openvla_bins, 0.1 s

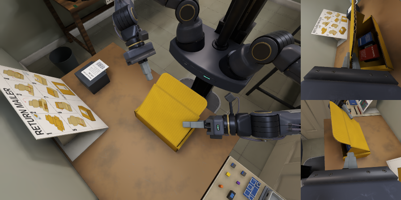R -4 -92 589, 38 87 32, -78 48 -40, 0. L 131 87 531, -88 7 47, 47 -2 88, 6. Base. Camera 643, -2 -47 -88

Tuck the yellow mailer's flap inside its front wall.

132 123 121 125 115 133 0 129 128 131 123 124 130 1 128 128 128
